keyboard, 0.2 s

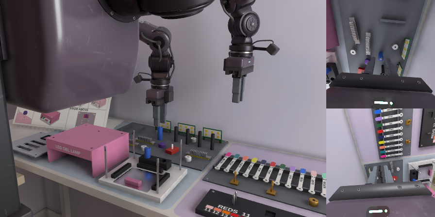R 222 186 801, 0 100 0, -55 0 -84, 18. L -8 305 936, 0 100 0, 50 0 86, 32. Base. Camera 375, 0 27 96, 100 -1 0

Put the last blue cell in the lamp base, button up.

L> d1 f15
